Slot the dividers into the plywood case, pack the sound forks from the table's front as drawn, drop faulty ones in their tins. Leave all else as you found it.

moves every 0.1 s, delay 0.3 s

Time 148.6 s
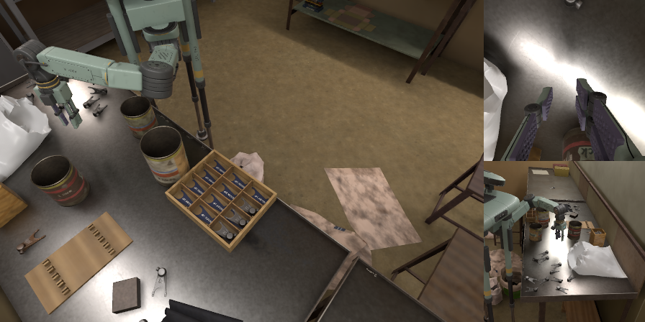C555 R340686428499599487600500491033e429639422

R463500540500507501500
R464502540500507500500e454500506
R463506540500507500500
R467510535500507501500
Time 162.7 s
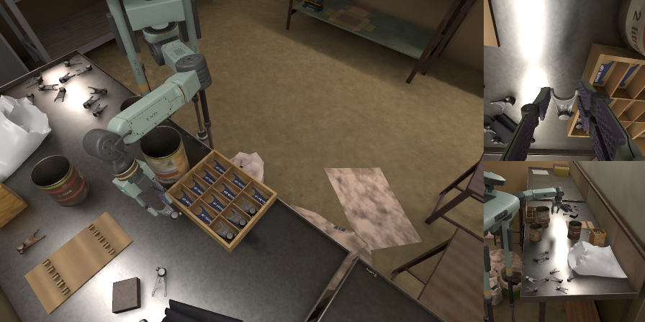C555 R434687342532593483552498586038e461641431

R499519500
R500511500
R500504500
hold
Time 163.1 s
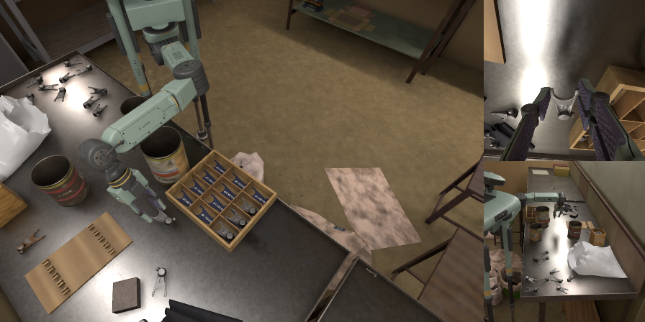C555 R430697341533592481548500588038e458645429

hold
R500503500
R500507500
R500509500
R500509500
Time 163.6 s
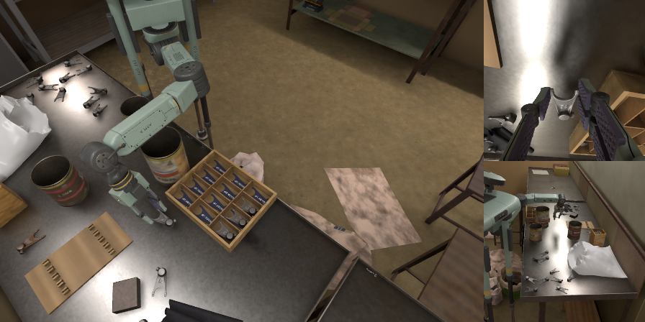C555 R430699341533592481548501588038e459646428

R500508500
R500506500
hold
hold
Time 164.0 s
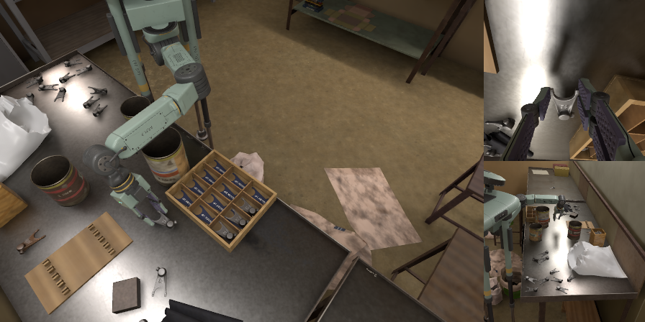C555 R429703341533592481548501588038e459648428

hold
R500500500501500499510
R500500500501500499507
R500500500500500500500
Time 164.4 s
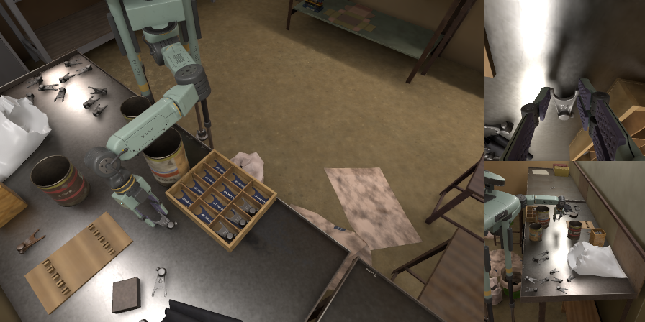C555 R429704341533592481548500588038e459648428

hold
hold
hold
hold
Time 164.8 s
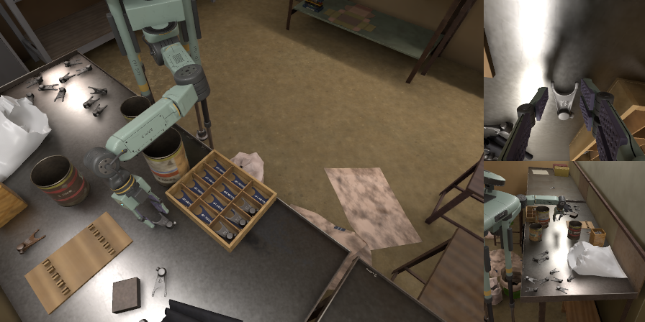C555 R430704341534592482548500588045e459648428

hold
R500498500
R500494500
R500490500
R500488500
R504489498501500503488
R512492493504500507500
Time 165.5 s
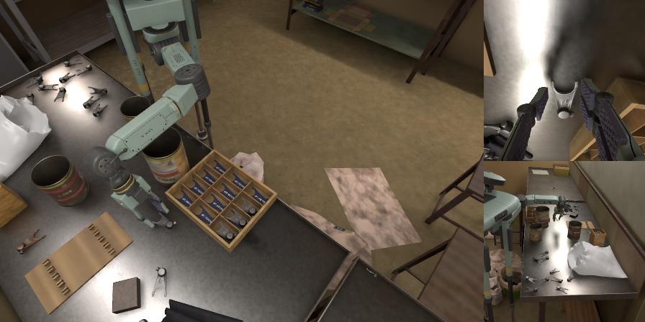C555 R430703341534592482548500588045e459648428

R520495489506500511500
R522496488507500513500
R518496491506500511500
R512498494504500507500
